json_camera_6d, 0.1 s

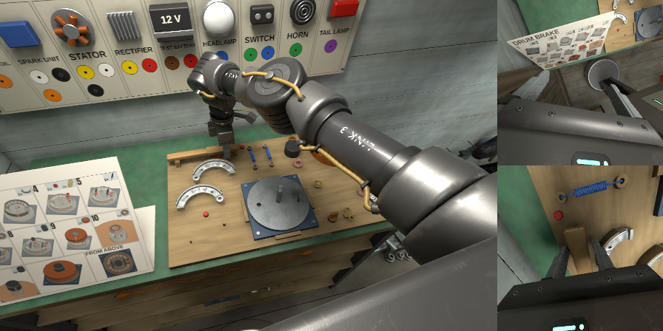R -76 -54 799, 0 64 77, 22 75 -62, 45. L -426 -9 182, 9 47 88, 96 18 -20, 110. Base. Head -18 50. Camera 631, 0 -64 -77
{"right": {"position": [-0.076, -0.054, 0.799], "rotation": [0.974, -0.170, 0.147, 0.225, 0.750, -0.623], "gripper": 0.045}, "left": {"position": [-0.426, -0.009, 0.182], "rotation": [0.246, -0.867, 0.433, 0.965, 0.176, -0.197], "gripper": 0.110}, "base": [0.000, 0.000, 0.000], "head": [-0.317, 0.879]}

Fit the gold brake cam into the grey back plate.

{"right": {"position": [-0.074, -0.069, 0.780], "rotation": [0.974, -0.170, 0.147, 0.225, 0.750, -0.622], "gripper": 0.045}, "left": {"position": [-0.426, -0.009, 0.182], "rotation": [0.246, -0.867, 0.432, 0.965, 0.176, -0.197], "gripper": 0.110}, "base": [0.000, 0.000, 0.000], "head": [-0.316, 0.879]}
